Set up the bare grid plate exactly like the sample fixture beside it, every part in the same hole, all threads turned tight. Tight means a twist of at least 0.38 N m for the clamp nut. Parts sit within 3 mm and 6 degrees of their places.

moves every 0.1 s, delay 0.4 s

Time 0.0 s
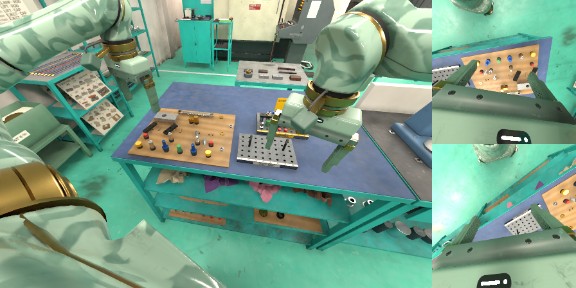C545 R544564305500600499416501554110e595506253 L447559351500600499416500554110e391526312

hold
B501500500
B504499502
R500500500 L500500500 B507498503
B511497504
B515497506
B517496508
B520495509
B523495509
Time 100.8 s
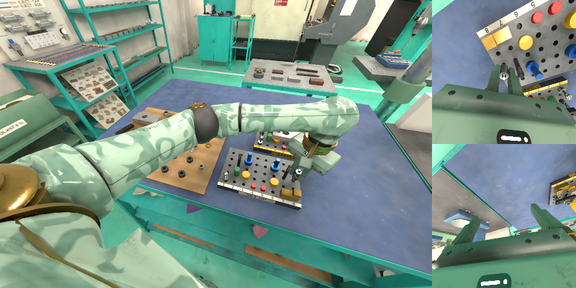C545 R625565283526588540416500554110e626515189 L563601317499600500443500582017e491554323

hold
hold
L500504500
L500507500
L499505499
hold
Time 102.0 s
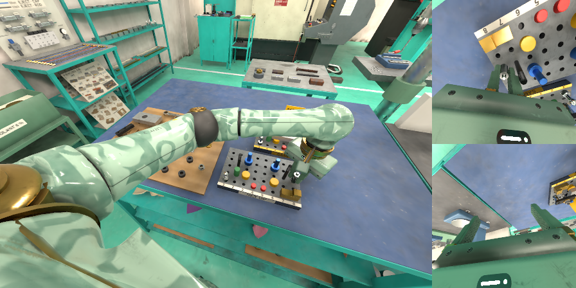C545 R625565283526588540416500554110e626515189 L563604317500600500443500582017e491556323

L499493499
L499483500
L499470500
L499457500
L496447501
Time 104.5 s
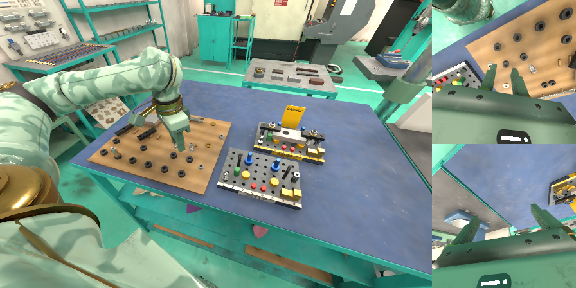C545 R625565283526588540416500554110e626515189 L465584334500600500443500582032e393538315

L438506510501500500500e482487459
L443506509e487494467
L450507508e492496476
L463509506e496498486
L479512503e498501493
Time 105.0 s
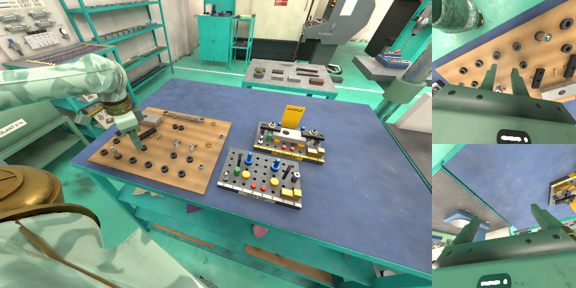C545 R625565283526588540416500554110e626515189 L427588340500600500443500582032e377527289

L490510501
hold
L500500500
hold
L500500500
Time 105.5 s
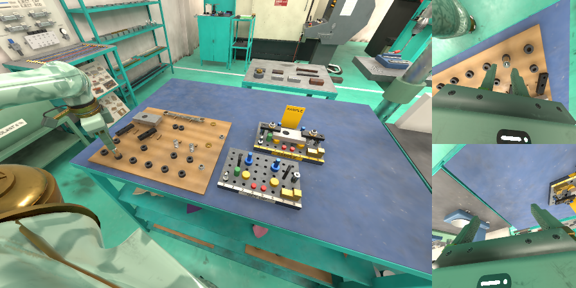C545 R625565283526588540416500554110e626515189 L410593343500600500443500582032e374526281

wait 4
L501505501
L501512501
L500516501
L500516500
L500513500
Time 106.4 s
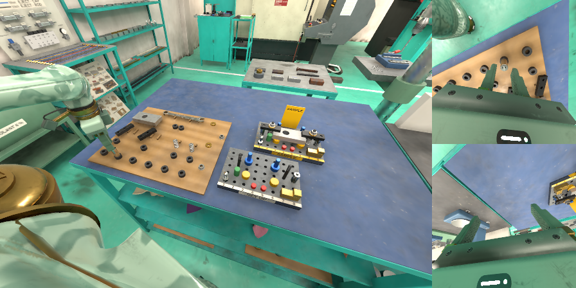C545 R625565283526588540416500554110e626515189 L410594343500600500443500582032e374527282

L500509500
L500504500
hold
hold
L499499499500500500468
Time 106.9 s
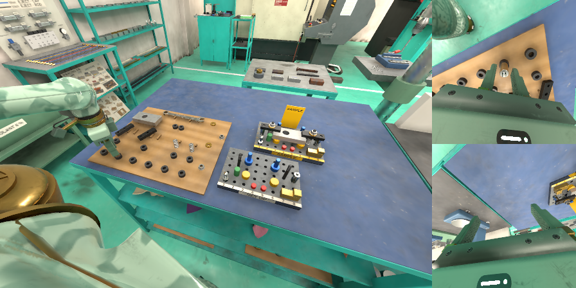C545 R625565283526588540416500554110e626515189 L410602344500600500443500582032e375528284

hold
L500500500
hold
hold
hold
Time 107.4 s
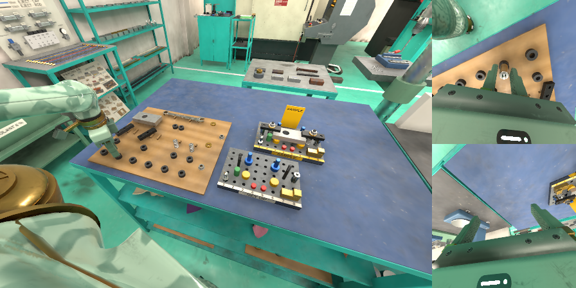C545 R625565283526588540416500554110e626515189 L410603344500600500443500582017e375528284

L500490500
L500478499
L504466499e499498496
L511461498
L528472497
L546488495
L557498495
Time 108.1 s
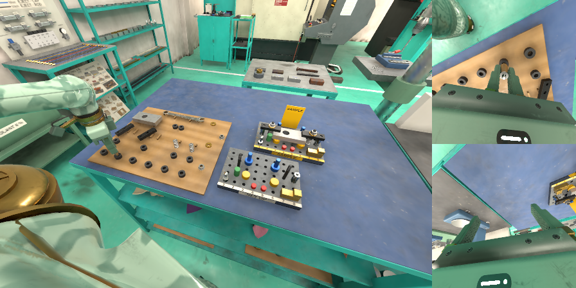C545 R625565283526588540416500554110e626515189 L411594344500600501443500582017e374527282

L559504494
L559506494
L559505494
L560505493
L560505493e539526544
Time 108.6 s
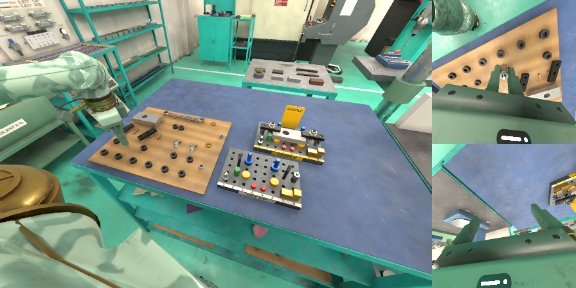C545 R625565283526588540416500554110e626515189 L432587342499600500443499582017e379529296

L560505494e545522542
L559505494
L559505494
L559505494
L558505493
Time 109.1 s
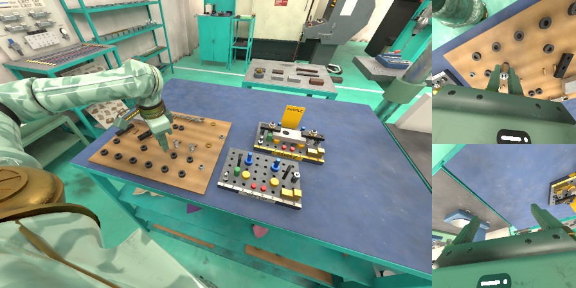C545 R625565283526588540416500554110e626515189 L465591338499600500443500582017e399542320

L556505493
L549505494
L540506496
L526509498
L513511499
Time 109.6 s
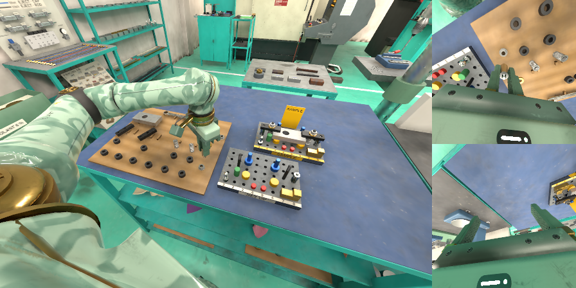C545 R625565283526588540416500554110e626515189 L500594335499600500443499582017e429549335

L504508499
hold
hold
L499499500
hold
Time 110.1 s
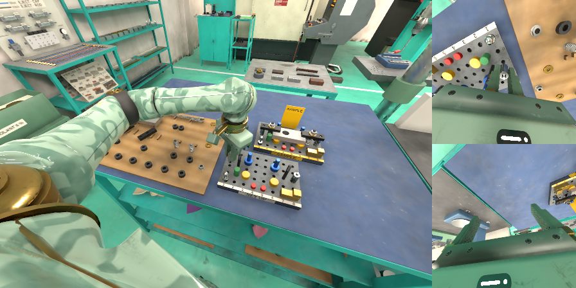C545 R625565283526588540416500554110e626515189 L513599333500600500443500582017e442552336

hold
L499499500
hold
L499499500
hold
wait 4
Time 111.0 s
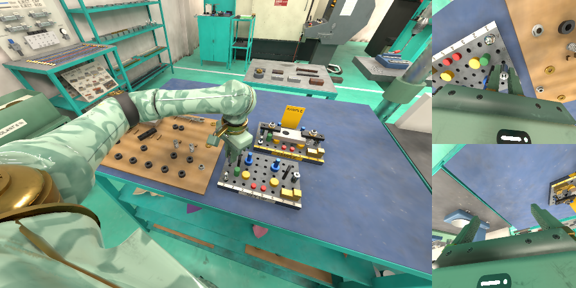C545 R625565283526588540416500554110e626516189 L513599334500600500443500582017e441552336

hold
L499501498
L499503497
L500503498
L500502499
L500502499
L499503499
L499503499
L500503500
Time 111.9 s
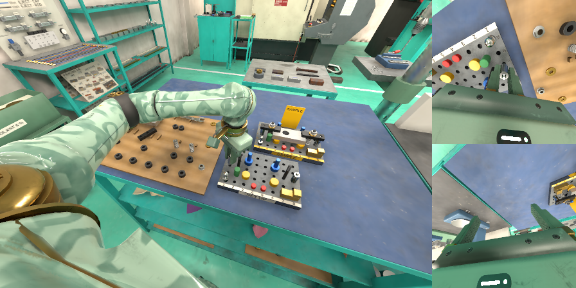C545 R625565283526588540416500554110e626516189 L513600333500600500443500582017e441553336

L500502500
hold
hold
hold
L500503500
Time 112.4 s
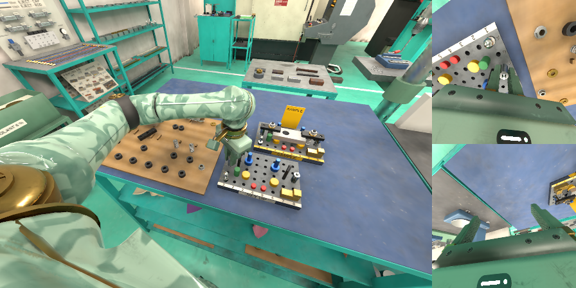C545 R625565283526588540416500554110e626516189 L513602333500600500443500582017e441554336

L500507500
hold
L500501499
hold
hold
L500501500500500500514
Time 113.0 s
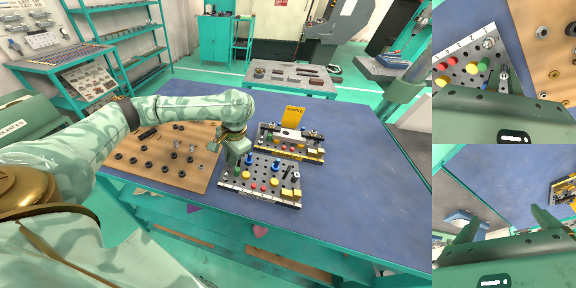C545 R625565283526588540416500554110e626516189 L513604333500600500443500582017e441555335

hold
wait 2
L499493499
L499483499e501492502
L495472502e497485503
L488464506e490476504
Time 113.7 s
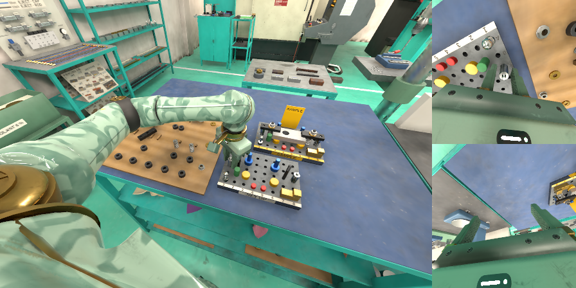C545 R625565283526588540416500554110e626515189 L513604333500600500443500582031e441556335

L473469512e476480500
L456485520
L446498525
L442504526
L443506526
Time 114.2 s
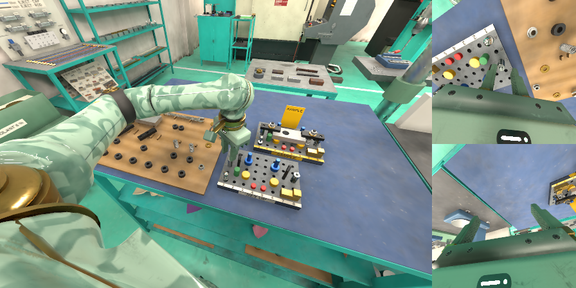C545 R625565283526588540416500554110e626515189 L509591335500600501443500582031e435547336

L443506526
L448508525
L456511520
L469514514
L483516508
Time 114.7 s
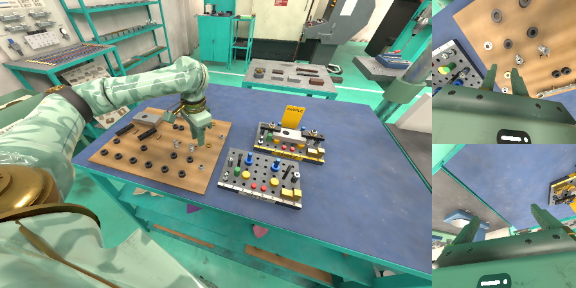C545 R625565283526588540416500554110e626515189 L476591350500600500443500582031e408545326

L492513503
hold
L500500500
hold
hold
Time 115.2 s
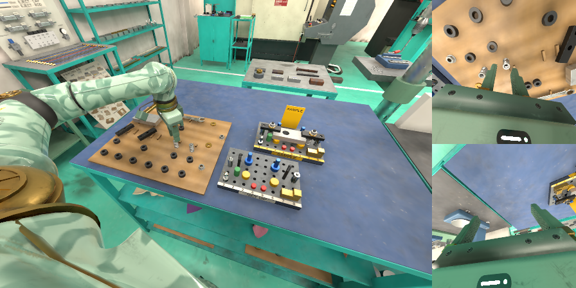C545 R625565283526588540416500554110e626516189 L461598357500600500443500582031e399545320

hold
hold
L501500499
hold
hold
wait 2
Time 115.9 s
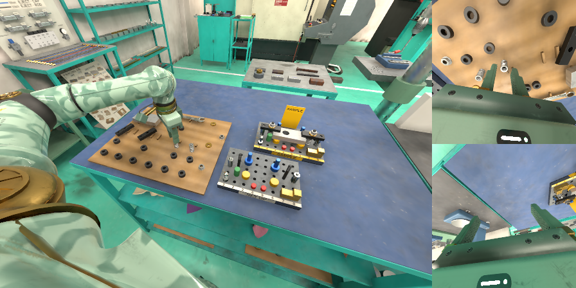C545 R625565283526588540416500554110e626515189 L461599357500600501443499582031e399545320

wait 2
L499507500
L499515501499500500500
L499516501
L499512500
L499507499
hold
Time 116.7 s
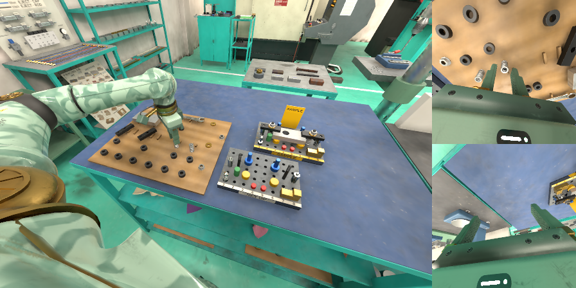C545 R625565283526588540416500554110e626515189 L461602357500600500443500582031e400546320

hold
L500499500
L500499500500500500469
hold
hold
hold
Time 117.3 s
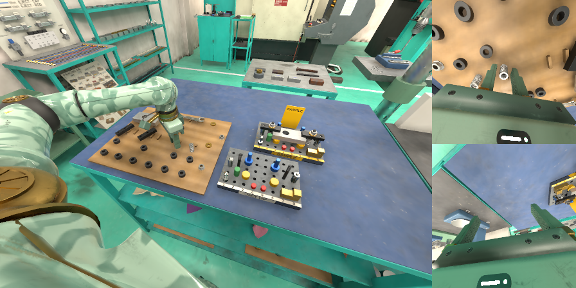C545 R625565283526588540416500554110e626515189 L461606357500600500443500582031e400547320

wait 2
L501488499
L502475499
L507463497500502500500
L516456493500504500500
L531458487500504500500
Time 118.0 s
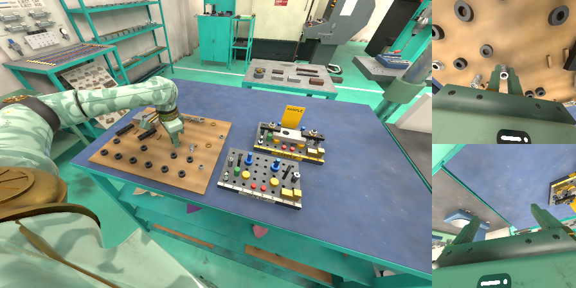C545 R625565283526588540416500554110e626515189 L461604357500600500443500582016e400547320

L545466482500504500500
L555480478500504501500
L559491476500505500500
L560497476499505500500
L560499475499504499500
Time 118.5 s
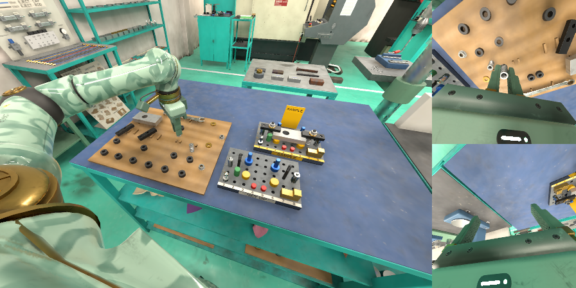C545 R625565283526588540416500554110e626515189 L472585353500600500447500585016e409543327

L561500475500504499500e557502512
L561500475500504499500e559503508
L560500475500504499500e560501503
L560499476500505499500e560500498
L560499475500505499500e561501492
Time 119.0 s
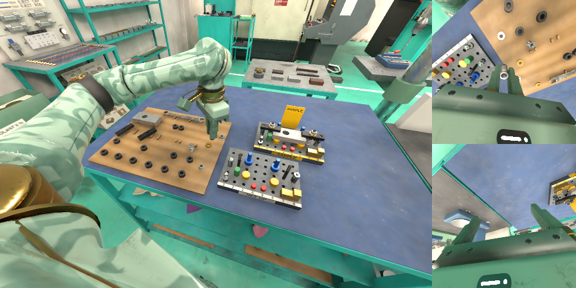C545 R625565283526588540416500554110e626515189 L507582339499600499455500589016e438542337

L559501475500504499500
L553503478501503499500
L544504482501503499500
L530507488
L518509493500501498500
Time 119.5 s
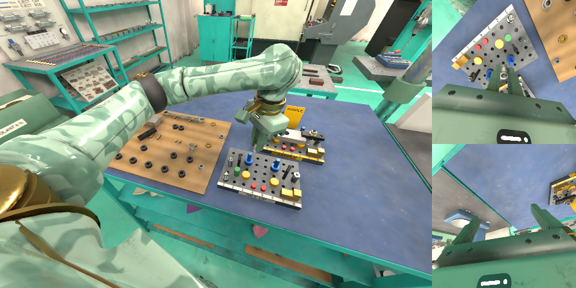C545 R625565283526588540416500554110e626515189 L537581327498600499462500592016e471542335

L508506497
hold
L500500500
hold
hold
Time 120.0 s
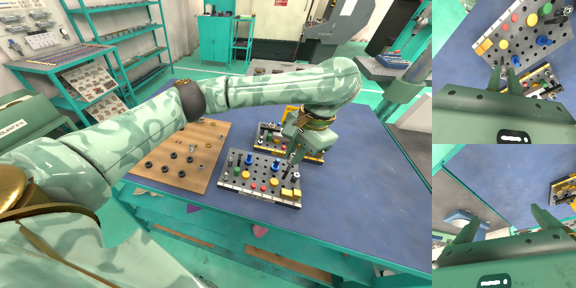C545 R625565283526588540416500554110e626515189 L555585320499600500465500594016e486543329

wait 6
L499501499
L499503498
L500503499
L500503500
L499504500
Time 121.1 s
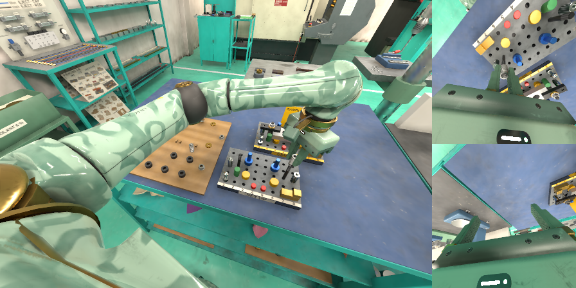C545 R625565283526588540416500554110e626516189 L555585320500600500465500594016e485544329

L499504499
hold
hold
hold
L500502500499500500500
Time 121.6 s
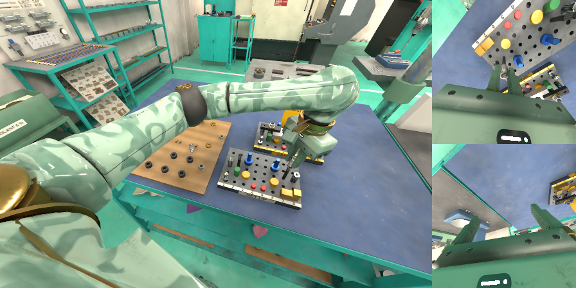C545 R625565283526588540416500554110e626515189 L555588320500600500465500594016e485545329

L499505501498500499500e499508500
L499506501497500499500e497512500
L499507500
L499507500
L499507500
L500506500501500500500
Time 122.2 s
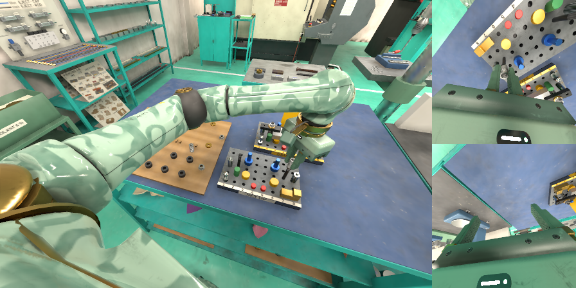C545 R625565283526588540416500554110e626515189 L555589320501600497465503594016e485548328

L500506499503500501500
hold
hold
hold
L500506500
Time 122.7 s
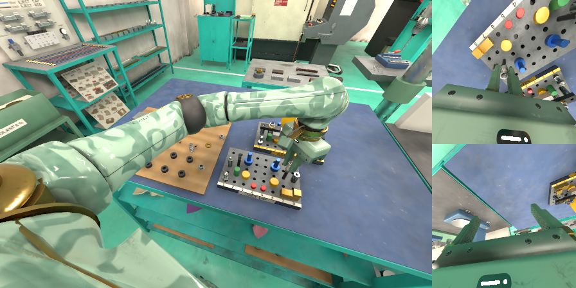C545 R625565283526588540416500554110e626515189 L555593320500600498465501594016e485551328

L500513500
L500518499
L500519499
L499516500
L499510500501500500500
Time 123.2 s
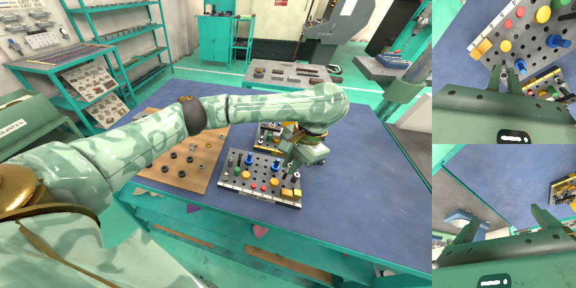C545 R625565283526588540416500554110e626515189 L555598320499600499465501594016e485553327

L500505499
hold
hold
L500501500499500500515
hold
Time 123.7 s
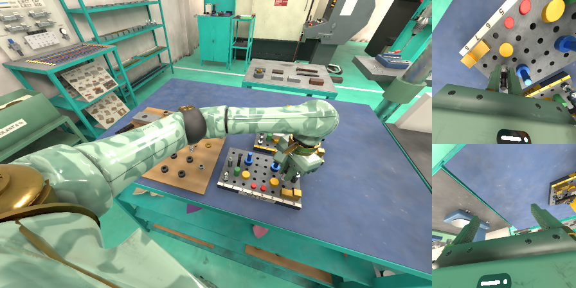C545 R625565283526588540416500554110e626515189 L555604320499600500465500594016e485557326

hold
hold
L499497499
L499488499
L499476500
